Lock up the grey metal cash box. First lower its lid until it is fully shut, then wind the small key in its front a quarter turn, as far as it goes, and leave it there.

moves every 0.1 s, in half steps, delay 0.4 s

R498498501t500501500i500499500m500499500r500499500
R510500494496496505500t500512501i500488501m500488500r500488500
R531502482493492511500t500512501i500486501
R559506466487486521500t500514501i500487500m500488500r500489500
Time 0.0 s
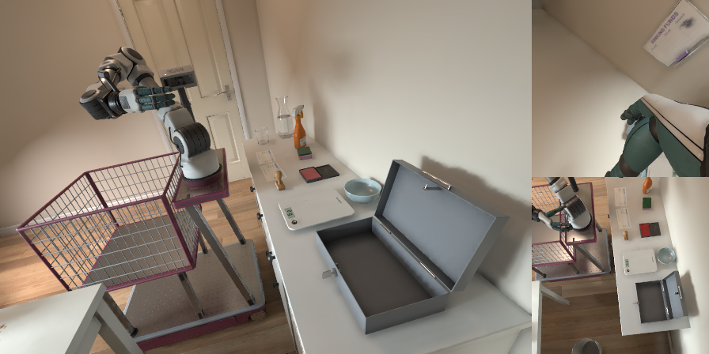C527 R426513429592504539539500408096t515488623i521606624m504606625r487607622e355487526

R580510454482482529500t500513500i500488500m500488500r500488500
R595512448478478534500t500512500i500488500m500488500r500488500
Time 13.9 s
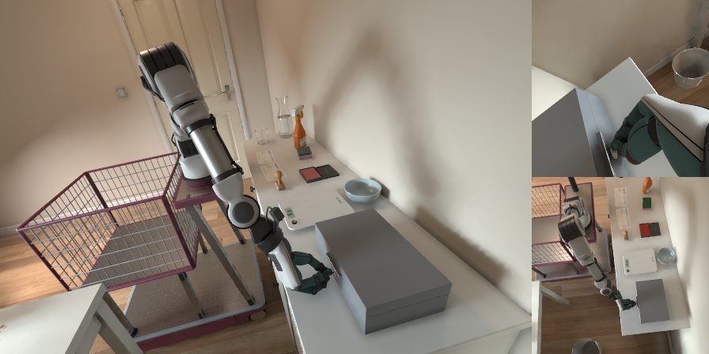C527 R515615342587547516476569431000t506543622i520543622m500556626r487546621e441499404

R492506498564534514500
R491506501566534515500t520536478i499486491m500481489
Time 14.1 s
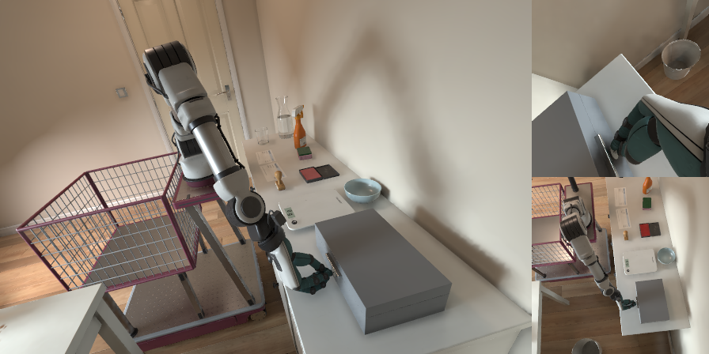C527 R515615342587546516470576443000t507544622i520542622m508556626r487547621e449499408

R491506501565534513500
R492506502563532513500t518533479i499490494m502482490
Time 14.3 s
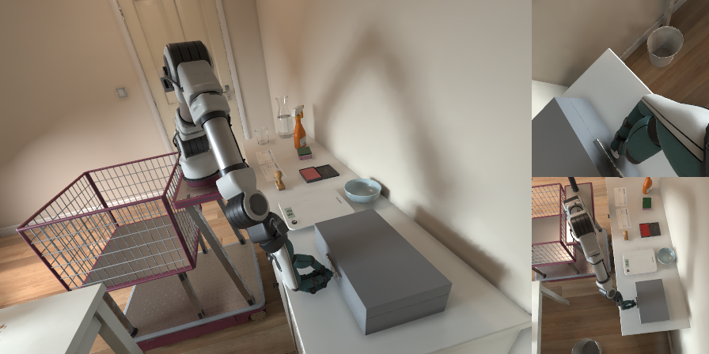C527 R515616341587546516462584462000t507544622i520542622m507557626r487547621e457502410

R491506505560530512500
R493506504552526510500t519533479m502480488
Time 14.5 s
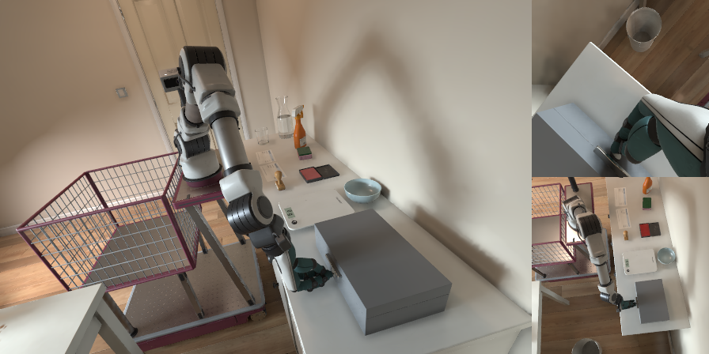C527 R515616341587547516455588487000t509546621i520537620m504557626r487547621e462507409

R493506504546522508500m499478486
R494504506530514504500m499477486
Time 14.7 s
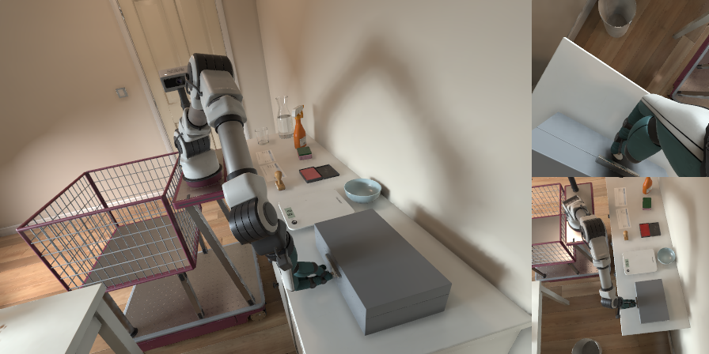C527 R515617341587547515451586513000t509546622i520536619m502558626r487547621e464512406

R494504506514506501500t520533479
Rm501477486
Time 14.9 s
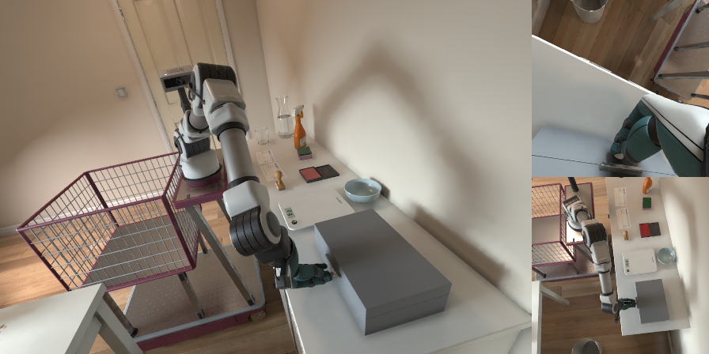C527 R514617341587547515450580535000t509546622i520536619m507558627r487547621e464517403

Rm501477486
R498496501500500500500
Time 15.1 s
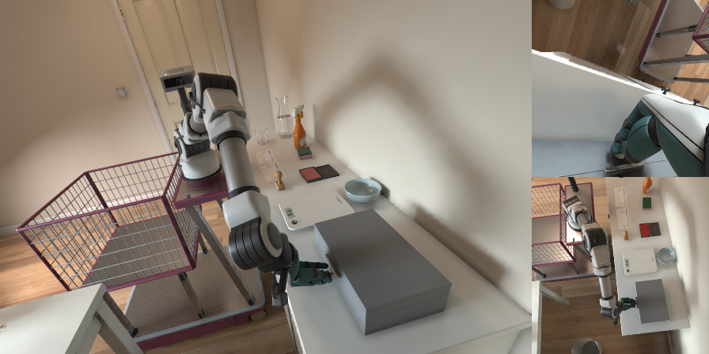C527 R514617341587548516451572549000t509546621i519535619m505559627r487547621e463521401

hold
hold
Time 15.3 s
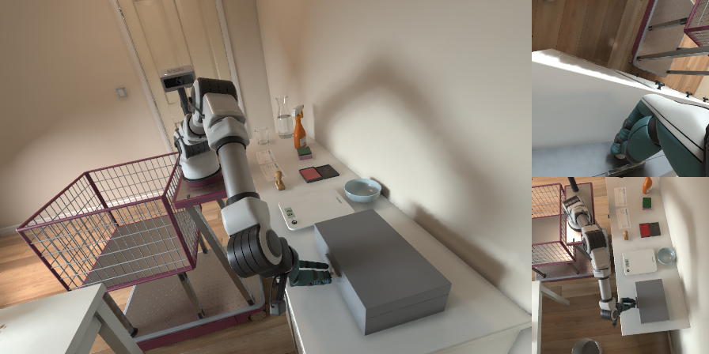C527 R514617340587547515452571551000t508546621i519535618m504559627r487547621e463521400

hold
hold
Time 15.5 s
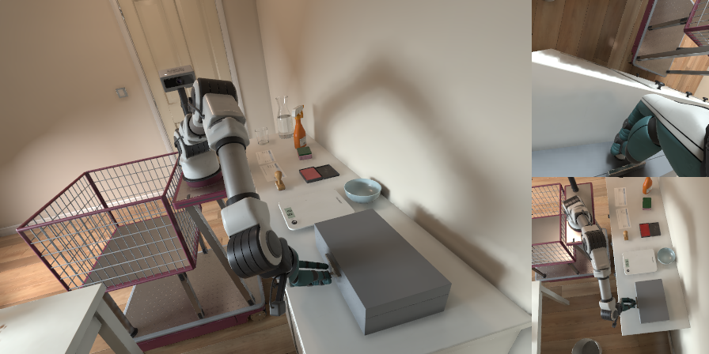C527 R514617340587548515452571551000t508546621i519535618m504560627r487547621e463521400

R498496501500500500500
hold
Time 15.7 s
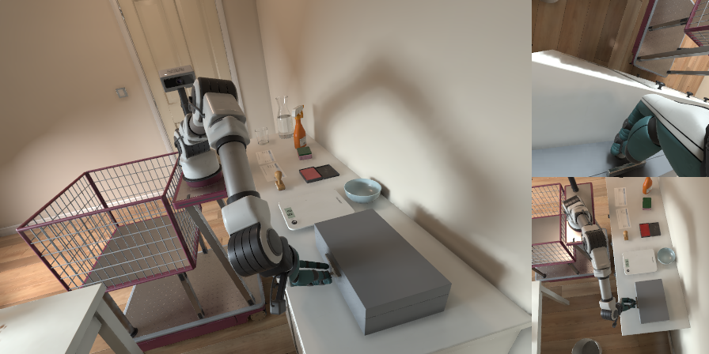C527 R514617340587548515452571551000t508547621i519535618m504560627r487547621e463521401

Ri500492495
Rt520531481m501475485
Rt515529483i501493495m501482491
R496500505501498497500t508514495i501496498m500489495
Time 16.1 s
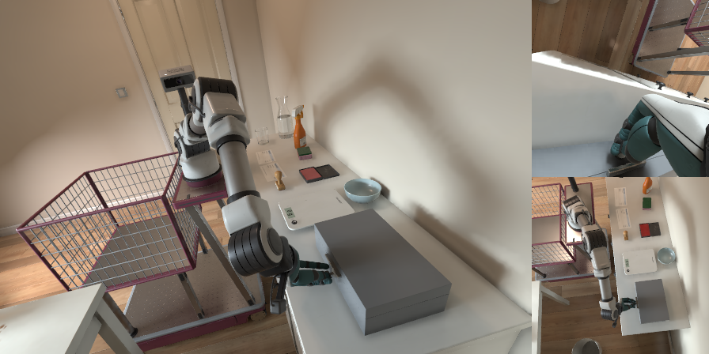C527 R514617340586548514452572550000t508547621i519535619m504561627r487547621e464521401

R493504508498494497500t498500500i501500500m499500500
R491504508494492497500t498498500i502502500m499503500r500503500
R492502507489490497500t499498500i502504501m500505500r500505500
R489498504485490497500t504488501i502518504m500511499r500515500
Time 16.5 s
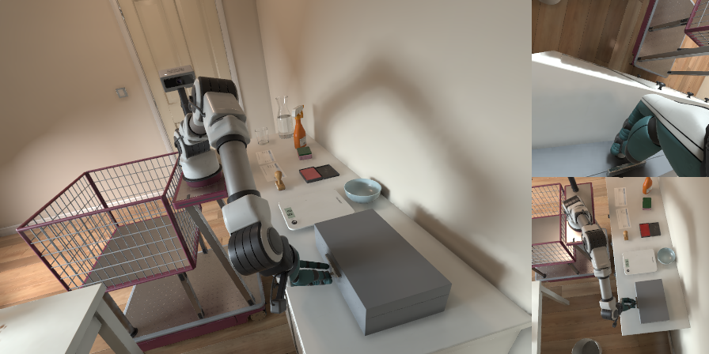C527 R515617340587548514452572550000t508547621i520535618m506561627r487547621e464520401

R480498502484490496500t508471501i503532506m500515498r499525501
R464494498482490497500t510467500i501534505m499514498r500521501
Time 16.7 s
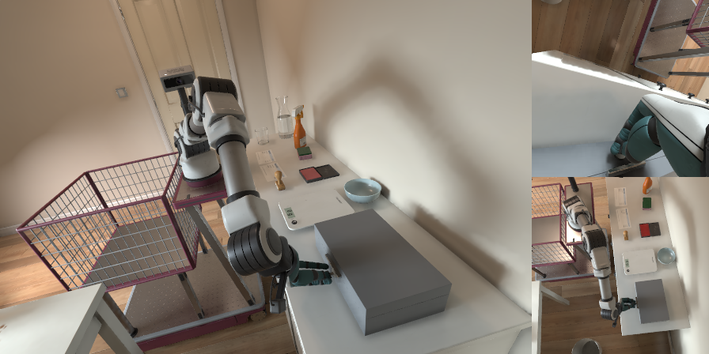C527 R514618340587547515452573548000t506544622i520535619m505560627r487547621e463520401

R445488492481488495500t505483500i500527502
R429482488479488496500t502497500i498513500m500508500r501509499
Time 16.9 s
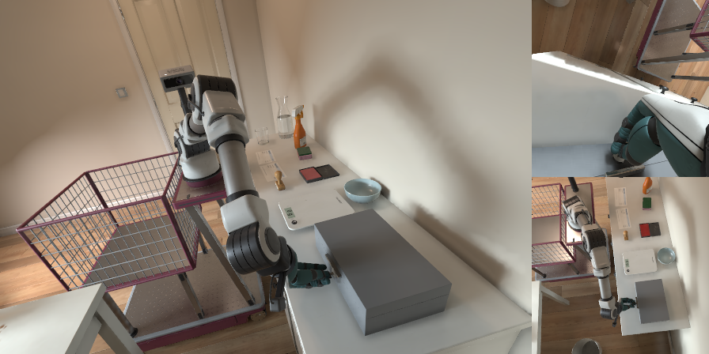C527 R513618341587547516451576543000t505541622i521539620m505564627r487551621e463518402

R421472488479488496500t500503501i499505500m500506500
R427460489479488496500i499502500
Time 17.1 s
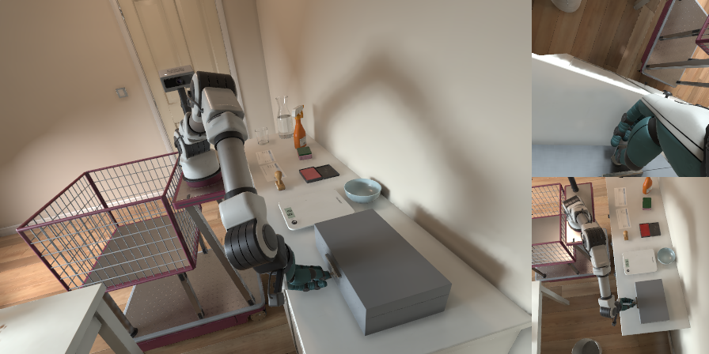C527 R511618341587547516451579536028t511523624i523561624m504572625r487568622e462516403

R431448489479490496500i499500500m500499500r500501500
R449450492482490497500t501501500
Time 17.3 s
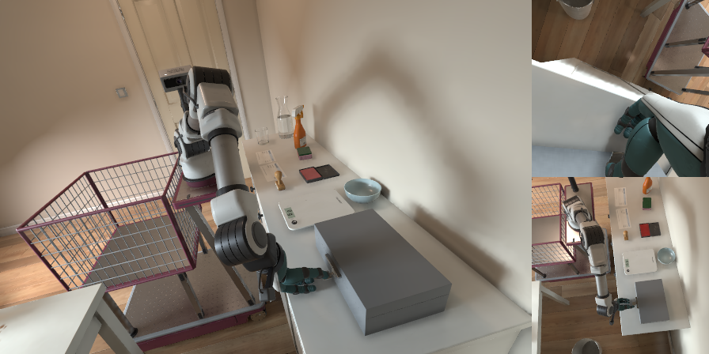C527 R505617339587547517451582528050t514511623i523576625m504577625r487575622e459512403

R465458495485492497500
R481472499490494499500
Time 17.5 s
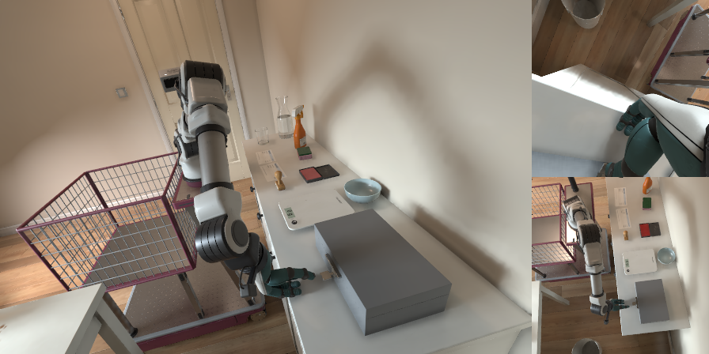C527 R497614338587547517451585520052t514513624i522579625m504581625r488579621e455507404

hold
hold
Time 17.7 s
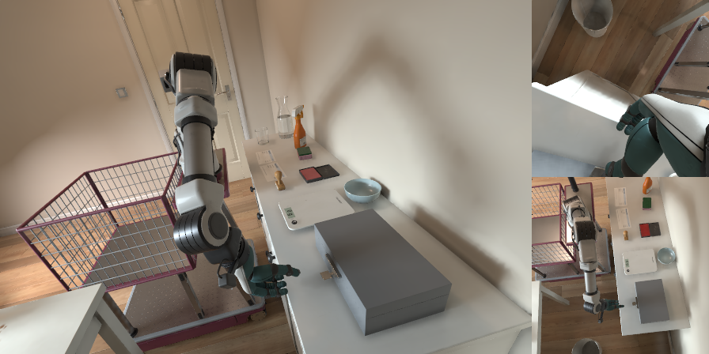C527 R490609337587547516451587512051t514514624i521579625m504581625r488580621e451503406

hold
R498496501
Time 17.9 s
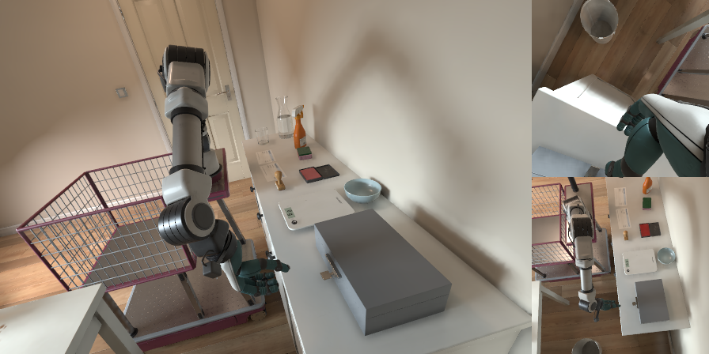C527 R487605336587547516452587506050t515514624i521579625m504580625r488580621e450500407

hold
hold
